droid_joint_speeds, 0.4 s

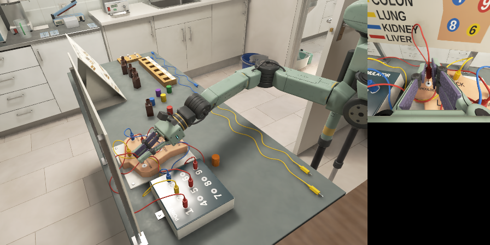R joints 78 93 -89 92 -106 22 18, 920 -264 86, 93 11 -34, 13 -99 3, 13. Torso joints 568. Base. Camera 1032 283 611, -35 -71 -60, -87 49 -7

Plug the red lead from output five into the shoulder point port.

[0.01, -0.05, -0.02, 0.01, -0.06, -0.02, 0.02, 0.91, 0.000, 0.000, 0.000, 0.000]
